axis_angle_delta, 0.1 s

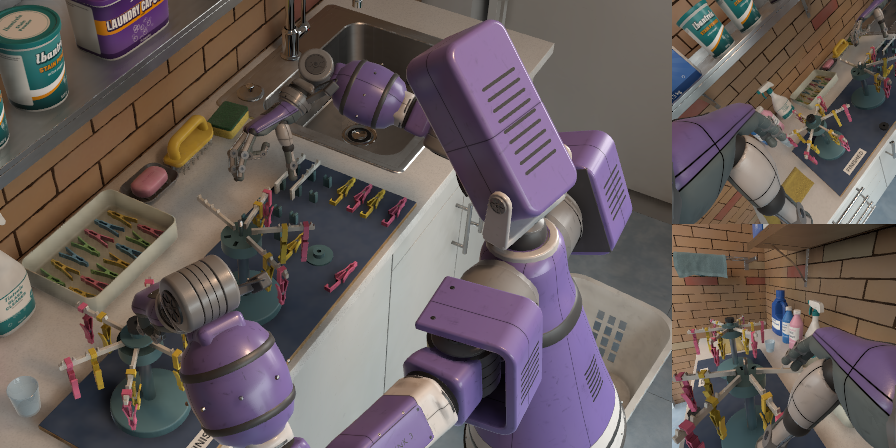R 548 -162 235, -29 55 -79, 67 70 24, 90, tips 15 -6 125, 24 99 125, 6 99 125, -10 40 66. L 329 399 449, 0 0 -100, -92 39 0, 90, tips 15 6 124, 23 -99 125, 6 -99 125, -10 -40 66. Base. Camera -263 1072 1477, 35 -65 -68, -88 -48 1

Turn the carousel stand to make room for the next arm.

right position: -0.4 2.6 -0.1; rotation: -0.72 -0.56 0.41 9.0; gripper: 9.0; thumb: 0.0 0.0 0.0; index: 0.0 0.0 0.0; middle: 0.0 0.0 0.0; ring: 0.0 0.0 0.0
left position: 0.0 0.0 0.0; gripper: 9.0; thumb: 0.0 0.0 0.0; index: 0.0 0.0 0.0; middle: 0.0 0.0 0.1; ring: 0.0 0.0 0.0
base: 0.0 0.0 0.0
